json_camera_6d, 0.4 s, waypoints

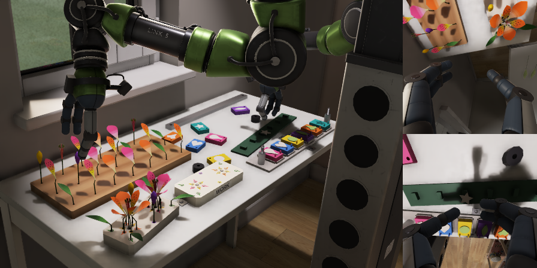R 204 -51 1402, -3 90 43, 51 -36 79, 32, tips 0 -25 129, 12 24 131, -12 24 131. L -239 9 874, -30 84 46, 46 55 -70, 64, tips 0 41 146, 12 -40 147, -12 -40 147. Base. Camera 608, 4 -90 -43
{"right": {"position": [0.204, -0.051, 1.402], "rotation": [-0.862, -0.239, 0.447, 0.506, -0.356, 0.786], "gripper": 0.032, "thumb": [0.000, -0.025, 0.129], "index": [0.012, 0.024, 0.131], "middle": [-0.012, 0.024, 0.131]}, "left": {"position": [-0.239, 0.009, 0.874], "rotation": [0.837, 0.004, 0.547, 0.455, 0.548, -0.701], "gripper": 0.064, "thumb": [0.000, 0.041, 0.146], "index": [0.012, -0.040, 0.147], "middle": [-0.012, -0.040, 0.147]}, "base": [0.000, 0.000, 0.000]}

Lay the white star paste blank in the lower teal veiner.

{"right": {"position": [0.209, -0.051, 1.405], "rotation": [-0.862, -0.241, 0.446, 0.506, -0.350, 0.788], "gripper": 0.032, "thumb": [0.000, -0.025, 0.129], "index": [0.012, 0.024, 0.131], "middle": [-0.012, 0.024, 0.131]}, "left": {"position": [-0.233, 0.004, 0.876], "rotation": [0.836, 0.008, 0.549, 0.455, 0.548, -0.702], "gripper": 0.064, "thumb": [0.000, 0.041, 0.146], "index": [0.012, -0.039, 0.147], "middle": [-0.012, -0.040, 0.147]}, "base": [0.003, 0.011, -0.001]}
